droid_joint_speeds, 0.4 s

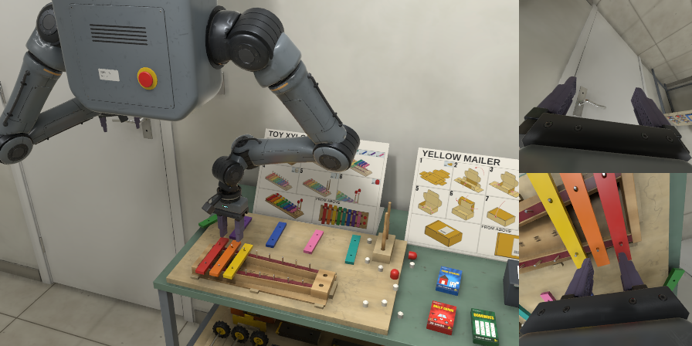R joints 22 33 -83 108 -67 -61 154, 170 -101 94, 0 0 -100, 11 99 0, 44. L joints -26 30 -6 138 32 -90 26, 347 365 313, 39 27 -88, -57 82 0, 94. Torso joints 655. Base. Camera -972 -651 944, 83 33 -46, 36 -93 -3

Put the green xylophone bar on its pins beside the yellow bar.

[0.17, -0.51, 0.27, -0.64, -0.22, 0.15, 0.19, 0.54, 0.00, 0.00, 0.00, 0.00, 0.00, 0.00, 0.00, 0.00, 0.000, 0.000, 0.000, 0.000]
